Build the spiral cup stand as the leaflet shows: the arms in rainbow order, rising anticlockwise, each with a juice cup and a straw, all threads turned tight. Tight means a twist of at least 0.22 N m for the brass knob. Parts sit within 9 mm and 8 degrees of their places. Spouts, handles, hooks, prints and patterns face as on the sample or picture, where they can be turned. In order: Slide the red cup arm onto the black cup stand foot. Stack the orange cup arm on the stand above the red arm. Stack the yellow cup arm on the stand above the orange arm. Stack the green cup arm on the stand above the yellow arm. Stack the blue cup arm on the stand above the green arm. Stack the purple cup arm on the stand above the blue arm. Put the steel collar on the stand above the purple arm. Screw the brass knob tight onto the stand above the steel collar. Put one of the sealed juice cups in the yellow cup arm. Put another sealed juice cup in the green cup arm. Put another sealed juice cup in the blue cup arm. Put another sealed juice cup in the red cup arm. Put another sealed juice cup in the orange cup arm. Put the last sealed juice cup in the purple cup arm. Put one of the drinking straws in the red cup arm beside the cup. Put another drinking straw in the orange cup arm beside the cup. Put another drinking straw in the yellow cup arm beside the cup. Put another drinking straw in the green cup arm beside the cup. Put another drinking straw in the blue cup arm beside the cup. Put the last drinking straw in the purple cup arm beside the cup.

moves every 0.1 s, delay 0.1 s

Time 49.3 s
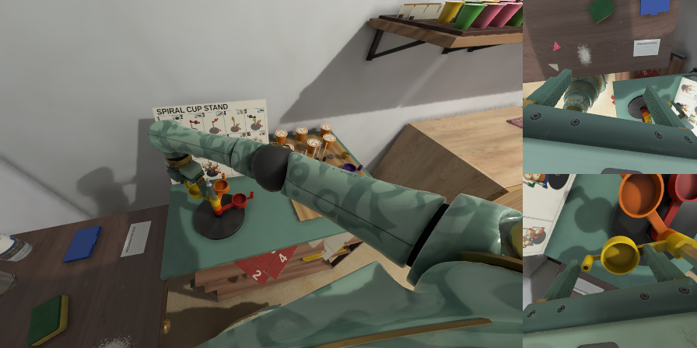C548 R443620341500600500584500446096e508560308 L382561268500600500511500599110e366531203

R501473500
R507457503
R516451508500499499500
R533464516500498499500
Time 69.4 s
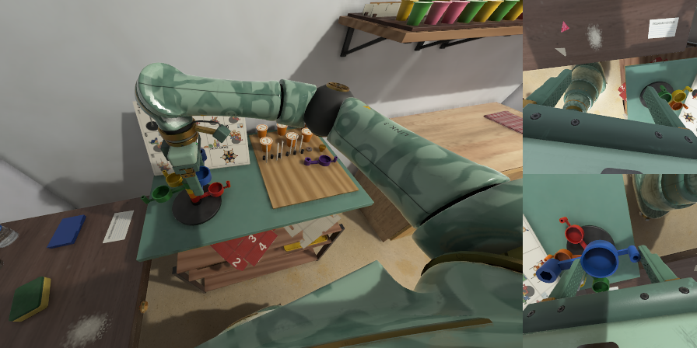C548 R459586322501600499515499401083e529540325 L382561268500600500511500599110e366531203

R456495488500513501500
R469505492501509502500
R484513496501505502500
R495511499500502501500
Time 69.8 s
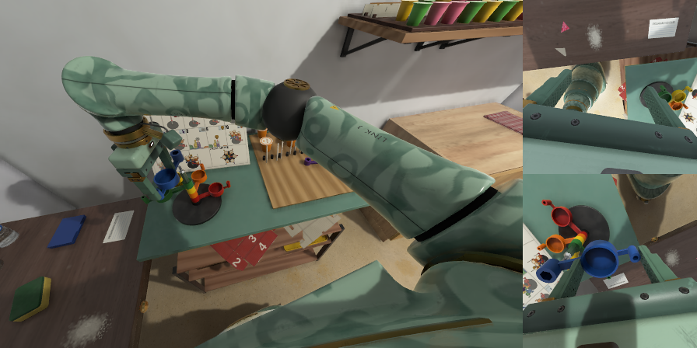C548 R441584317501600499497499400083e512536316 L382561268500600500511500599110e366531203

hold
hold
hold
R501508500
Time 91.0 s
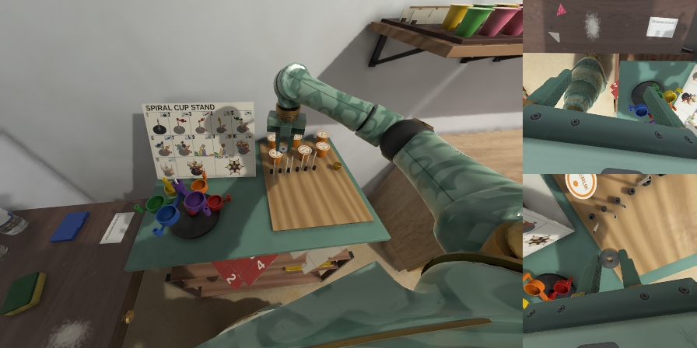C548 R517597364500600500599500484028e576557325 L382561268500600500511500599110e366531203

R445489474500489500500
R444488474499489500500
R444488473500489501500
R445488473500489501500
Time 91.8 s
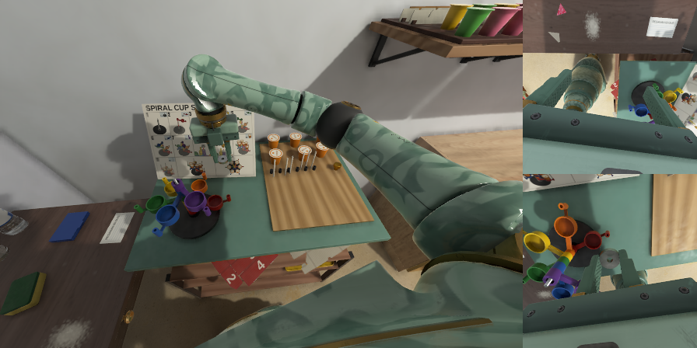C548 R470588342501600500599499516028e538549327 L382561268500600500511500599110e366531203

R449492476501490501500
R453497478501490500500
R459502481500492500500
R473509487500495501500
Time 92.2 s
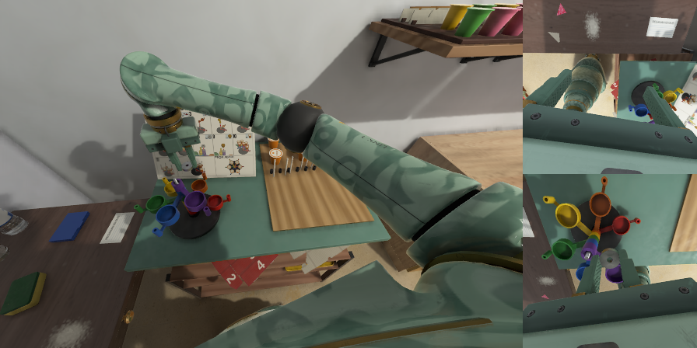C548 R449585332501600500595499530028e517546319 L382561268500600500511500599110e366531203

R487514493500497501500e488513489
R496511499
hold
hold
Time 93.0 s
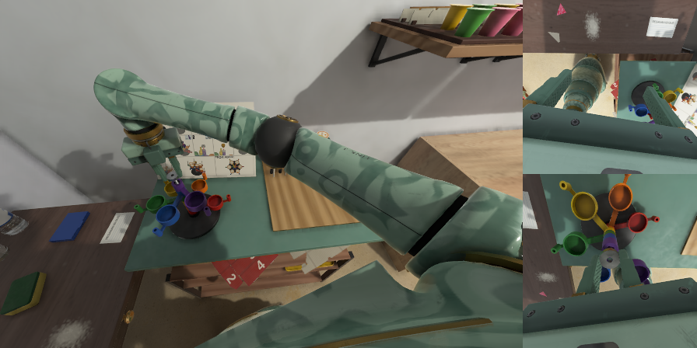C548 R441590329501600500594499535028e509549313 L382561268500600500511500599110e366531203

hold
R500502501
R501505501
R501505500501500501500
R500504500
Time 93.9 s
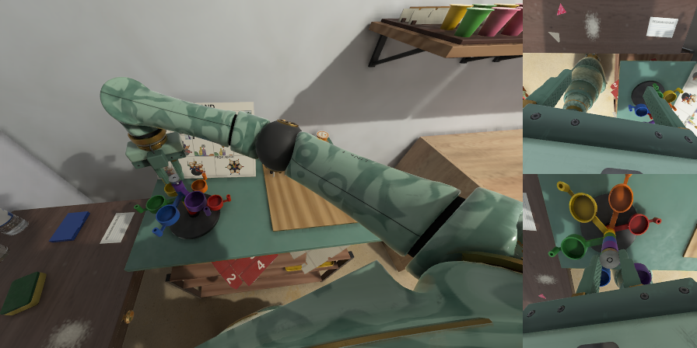C548 R441594329500600500594500535028e510551313 L382561268500600500511500599110e366531203

R501505500
hold
hold
R500500499500500500514
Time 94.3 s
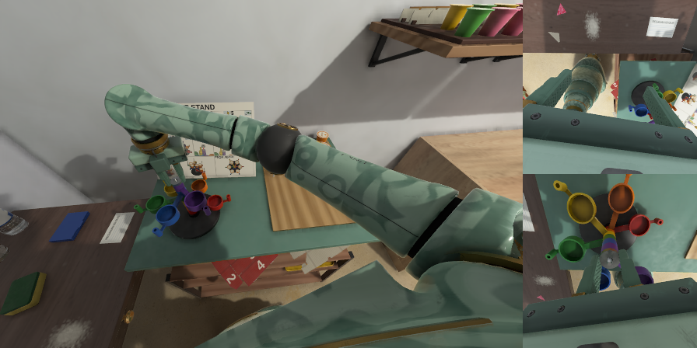C548 R441596329500600500594500535028e510553313 L382561268500600500511500599110e366531203

hold
hold
hold
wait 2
R502487500
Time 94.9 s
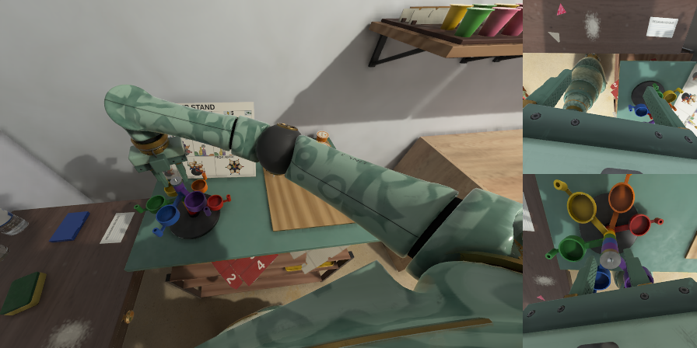C548 R441596329500600500594500535042e510553312 L382561268500600500511500599110e366531203

R506475501500501500500
R523471506500502500500
R543478510500504500500
R557491514500505500500
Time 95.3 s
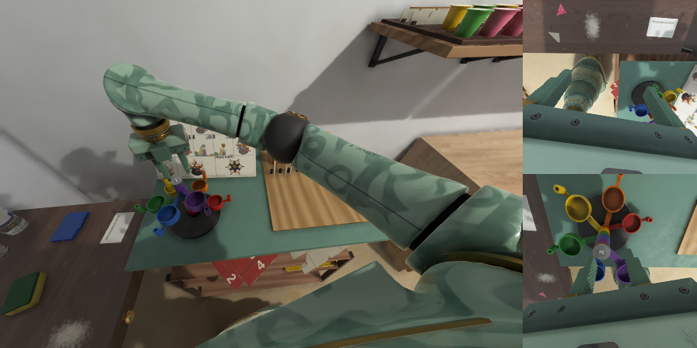C548 R447587331500600501594500533042e514549316 L382561268500600500511500599110e366531203

R563504515499505500500
R563513516499506500500
R563517516499506499500
R562517517499506499500
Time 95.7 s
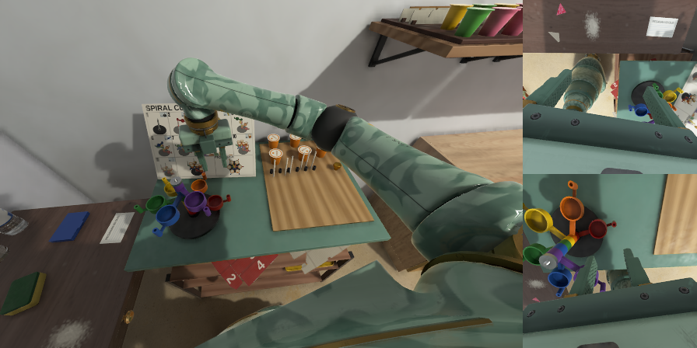C548 R469588336499600501596501527042e539551327 L382561268500600500511500599110e366531203

R563517519499505499500
R562517520499505500500e556516496
R562518520500506500500e554517491
R561518521500506499500e551514488
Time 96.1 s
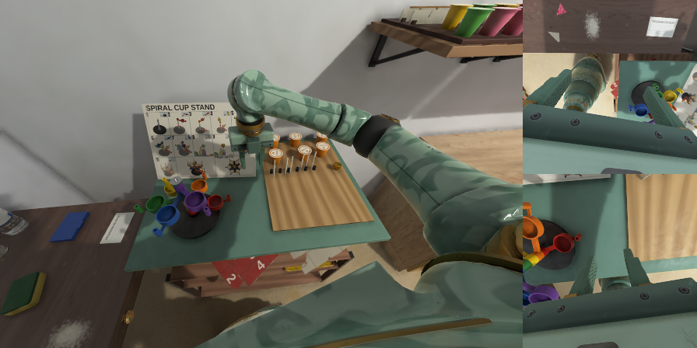C548 R498596344499600500598501518042e563557327 L382561268500600500511500599110e366531203

R561517522500506499503e548511485
R560517523500506500500
R560516524500505500500
R559517524500505499500
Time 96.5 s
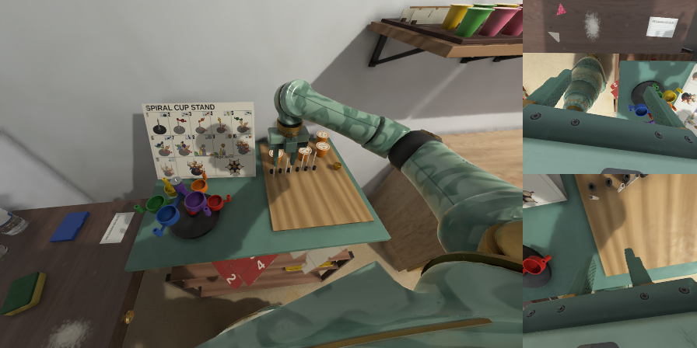C548 R523603354499600500600501509045e584562321 L382561268500600500511500599110e366531203

R559517525500506499500
R558517526500506500500
R558516527500506500500
R558516527501505499500
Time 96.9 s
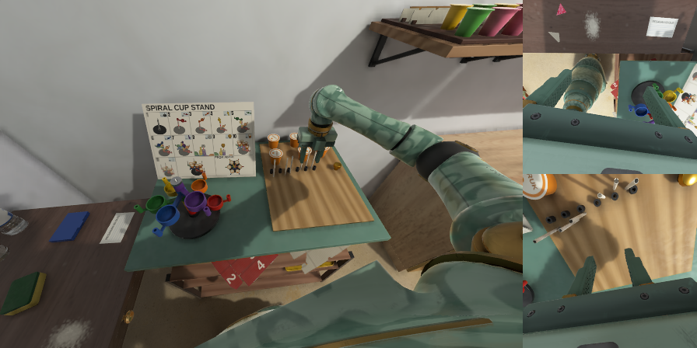C548 R548610364499600500600501501045e597564314 L382561268500600500511500599110e366531203

R557516528501505499500
R553517527501505500500
R550518526500505500500
R544520524501505499500
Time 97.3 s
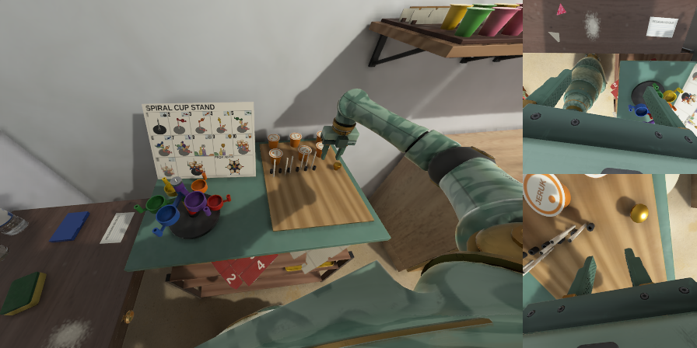C548 R571617375499600500600501494045e602565310 L382561268500600500511500599110e366531203

R536522521501504499500
R523523514
R511521508501501500500
R503513503
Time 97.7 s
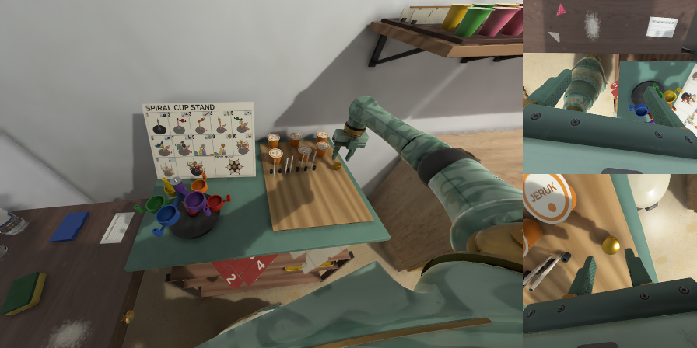C548 R585626383499600500599501489045e598567312 L382561268500600500511500599110e366531203

hold
hold
hold
hold
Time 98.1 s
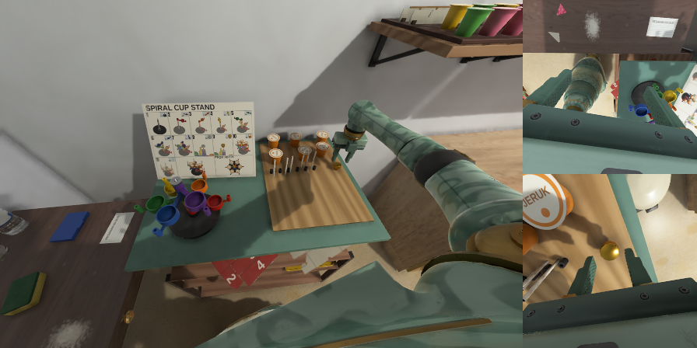C548 R585628383499600501599501489045e597568312 L382561268500600500511500599110e366531203

R500500500
R500504500500501500500
R500512500499504500500
R499519499499504500500
R499520500
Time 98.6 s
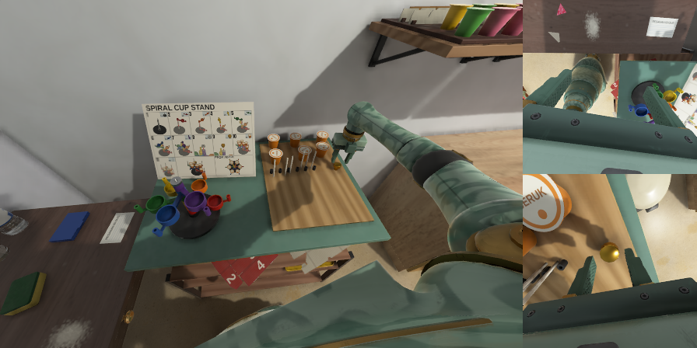C548 R585631383499600500599501486045e596569312 L382561268500600500511500599110e366531203

R500515500
R500507500
hold
hold
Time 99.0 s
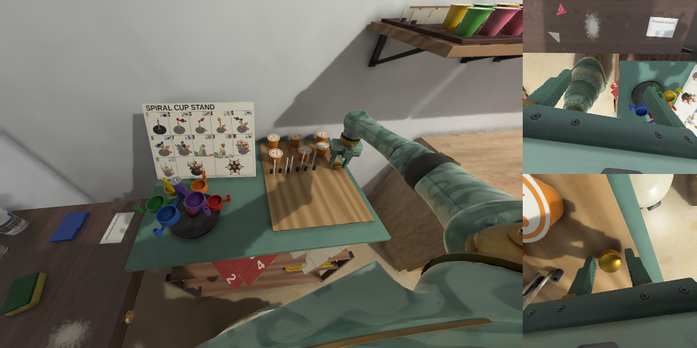C548 R585637383499600500599501485045e593571313 L382561268500600500511500599110e366531203

R500499499500501500481
hold
hold
hold
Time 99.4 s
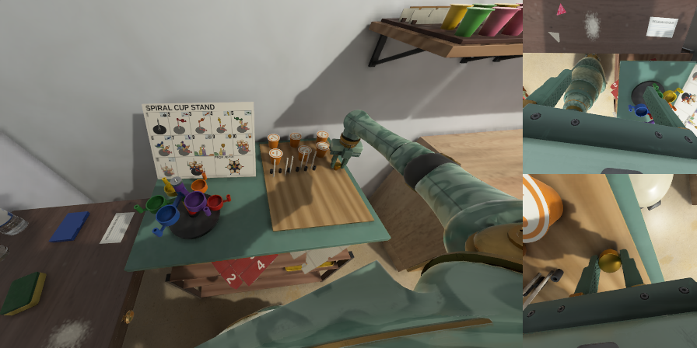C548 R585637383499600500599501484031e593571312 L382561268500600500511500599110e366531203

R501499500500500500491
hold
R500499500
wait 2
R499487499
R495475498501499500500
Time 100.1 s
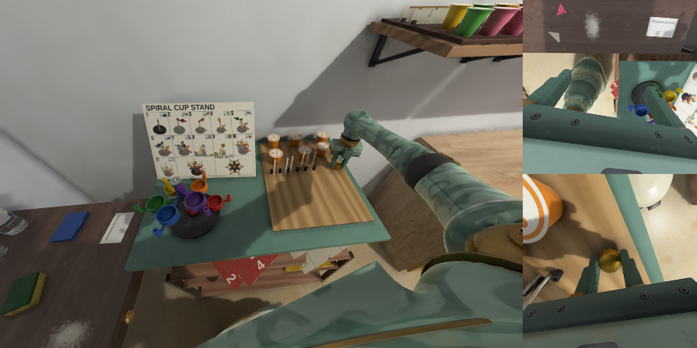C548 R585637383499600500599501484031e593571313 L382561268500600500511500599110e366531203

R480466493501495500500
R463465486500492500500
R450470480499490500500
R444476478499489500500
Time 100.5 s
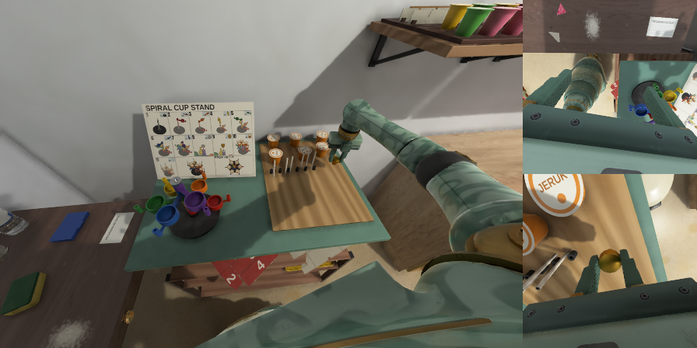C548 R577625381500600501599500490031e598568311 L382561268500600500511500599110e366531203

R440480477499488501500
R440480477499487501500
R440480476499487500500
R440480476499488500500
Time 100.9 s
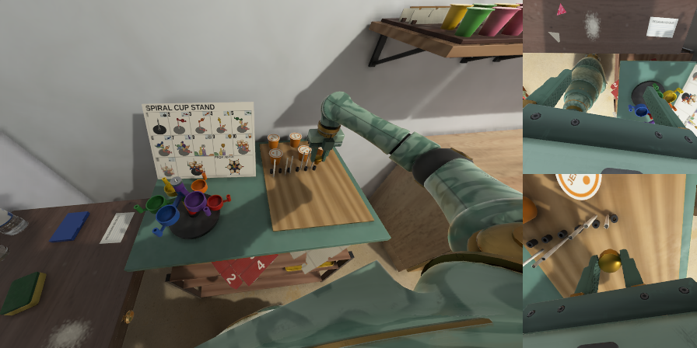C548 R553616372500600501600500507031e596567313 L382561268500600500511500599110e366531203

R440480477499488501500
R441479477499488501500
R441479477499488500500
R441479477500488500500
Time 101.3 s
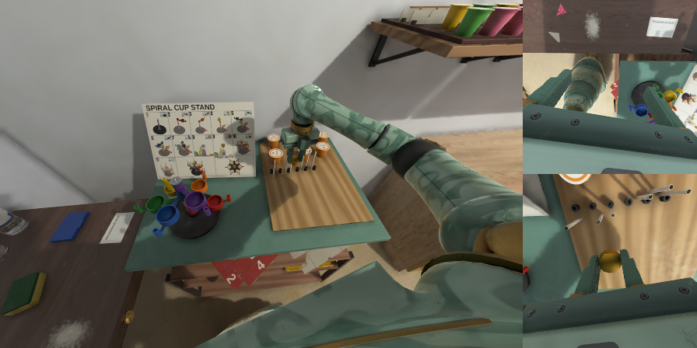C548 R529608362500600500597500524031e585566319 L382561268500600500511500599110e366531203

R441480477500487500500
R441480476500487501500
R442480476500488501500
R442479477500488500500e450489506
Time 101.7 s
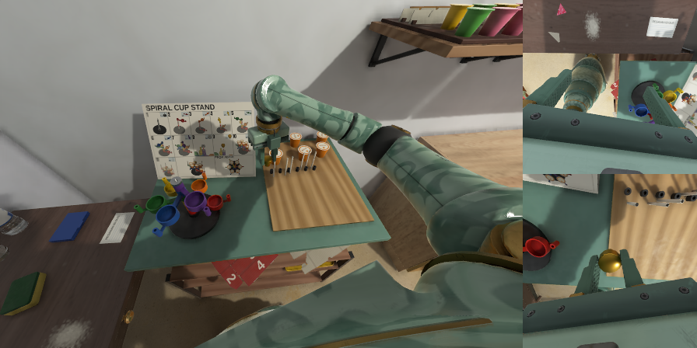C548 R504600353500600500591500542031e568561325 L382561268500600500511500599110e366531203

R442479477500488500500
R442480477500488500500
R442480477500488501500
R443480477500488501500
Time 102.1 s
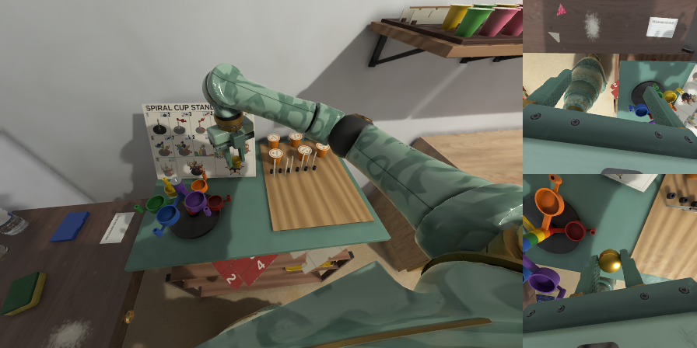C548 R479592344501600500582500557031e546556327 L382561268500600500511500599110e366531203

R444481477500488501500
R445483478500489501500
R448488480500490501500e447491475
R455495482501491500500e452496472
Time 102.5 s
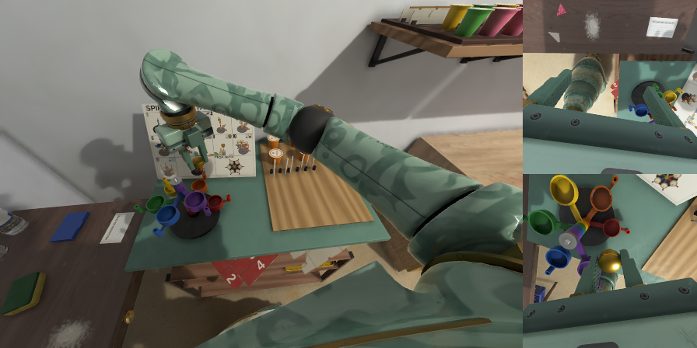C548 R455584334501600499571500570031e523548321 L382561268500600500511500599110e366531203

R469505487501493500500e470502478
R484512494501496501500
R495511499
hold
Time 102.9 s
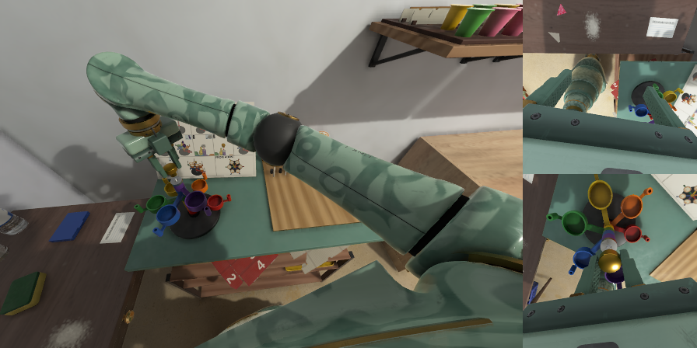C548 R441585329501600500564500577031e509548313 L382561268500600500511500599110e366531203

hold
hold
R500500500
R500502500
